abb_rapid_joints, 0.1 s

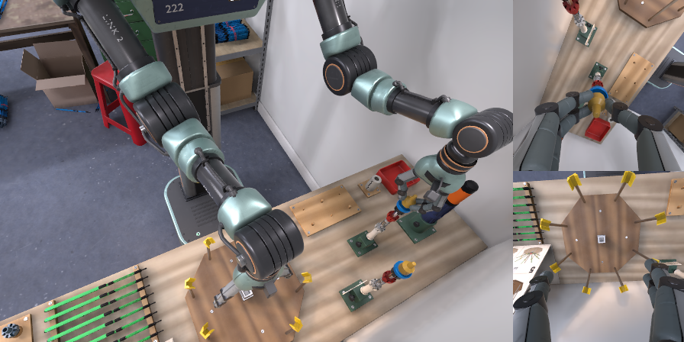R joints 41 -15 61 -11 -103 -83, 611 -110 1038, 0 0 -100, 0 100 0, 126, tips 0 -75 146, 12 74 147, -12 74 147. L joints 40 8 72 6 -112 23, 605 302 1074, 0 0 -100, -90 -43 0, 14, tips 0 16 145, 12 -15 146, -12 -16 146. Torso joints 897. Base. Camera 709 -212 1633, -47 32 -82, 44 89 9
T_ROB_R: MoveAbsJ [41.1,-14.8,61.0,-11.4,-102.8,-82.7], vmax, fine, tool0;
T_ROB_R: g_MoveTo 126.1;
T_ROB_R: Set_thumb [0.0,-74.9,145.6];
T_ROB_R: Set_index [11.5,73.6,146.7];
T_ROB_R: Set_middle [-11.5,73.6,146.7];
T_ROB_L: MoveAbsJ [40.0,8.0,71.6,6.5,-111.5,22.6], vmax, fine, tool0;
T_ROB_L: g_MoveTo 14.3;
T_ROB_L: Set_thumb [0.0,15.8,145.4];
T_ROB_L: Set_index [11.5,-15.3,145.8];
T_ROB_L: Set_middle [-11.5,-15.8,146.1];
Set_torso [897.2];
Set_base [0.0,0.0,0.0];

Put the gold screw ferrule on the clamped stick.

T_ROB_R: MoveAbsJ [41.1,-14.8,61.1,-11.4,-102.9,-82.7], vmax, fine, tool0;
T_ROB_L: MoveAbsJ [39.8,8.1,71.5,6.6,-111.4,-6.5], vmax, fine, tool0;
T_ROB_L: g_MoveTo 0.0;
T_ROB_L: Set_thumb [0.0,1.5,139.2];
T_ROB_L: Set_index [11.5,-5.7,142.1];
T_ROB_L: Set_middle [-11.5,-2.7,141.3];
Set_base [-0.2,-0.3,0.0];
